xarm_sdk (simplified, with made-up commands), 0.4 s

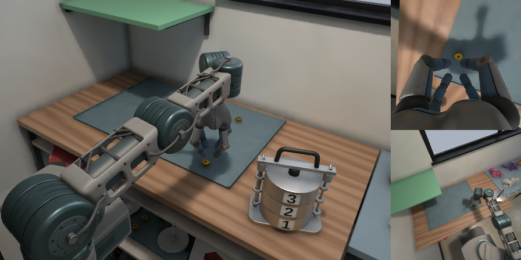R 469 -128 82, -1 0 -100, 94 -35 0, 34, tips 0 -26 158, 27 0 158, 0 26 158, -26 0 158. Base. Camera -223 -524 667, 70 46 -55, 56 -83 2
arm.set_servo_cartesian([468.9, -128.0, 82.3, -179.8, 0.3, 69.4])
arm.set_gripper_position(178)
arm.move_thumb(0.0, -26.3, 157.6)
arm.move_index(26.7, 0.0, 157.8)
arm.move_middle(0.0, 26.4, 157.6)
arm.move_ring(-26.0, 0.0, 157.7)
base.move(0.0, 0.0, 0.0)

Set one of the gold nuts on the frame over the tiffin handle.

arm.set_servo_cartesian([470.2, -111.8, 48.2, -180.1, -0.1, 69.9])
arm.set_gripper_position(180)
arm.move_thumb(0.0, -26.2, 157.6)
arm.move_index(26.8, 0.0, 157.5)
arm.move_middle(0.0, 27.0, 157.4)
arm.move_ring(-26.8, 0.0, 157.9)
base.move(0.1, 0.0, 0.0)
